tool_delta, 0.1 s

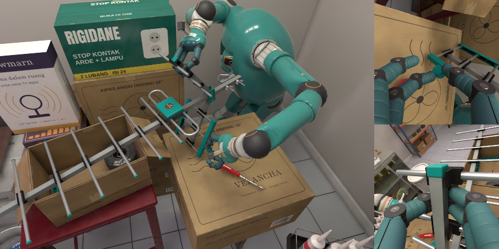R -16 449 649, -34 45 -83, -78 36 51, 0, tips 0 0 141, 12 1 144, -12 1 144. L 79 680 512, -44 76 48, -26 -62 74, 19, tips 0 16 147, 12 -33 147, -12 -8 143. Camera 865, 0 73 68, 100 0 0

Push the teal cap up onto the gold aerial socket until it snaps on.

R500500499t500518488i500483490m500483491 L504509506484503491485t500485494i500500500m500518491
